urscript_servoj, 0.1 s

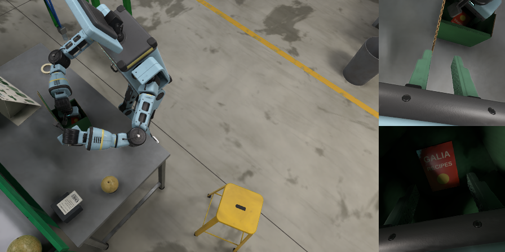R joints 86 6 -86 77 70 -93 6, 467 1 71, -4 -9 -99, 90 -44 0, 72. L joints 86 45 -54 86 102 -88 -48, 537 209 278, 1 -58 -82, -100 -5 3, 30. Torso joints 480. Base. Camera 527 1043 1647, -35 -31 -88, -78 62 9
servoj([1.4945, 0.1102, -1.5047, 1.3430, 1.2253, -1.6172, 0.1112]) # right
rq_move(89) # right
servoj([1.5024, 0.7801, -0.9413, 1.5061, 1.7797, -1.5393, -0.8384]) # left
rq_move(185) # left
set_torso([0.480])
set_base([0.000, 0.000, 0.0000])

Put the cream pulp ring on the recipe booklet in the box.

servoj([1.5497, 0.1737, -1.4381, 1.4895, 1.2536, -1.6426, 0.1677]) # right
servoj([1.5007, 0.7797, -0.9423, 1.5041, 1.7792, -1.5388, -0.8401]) # left
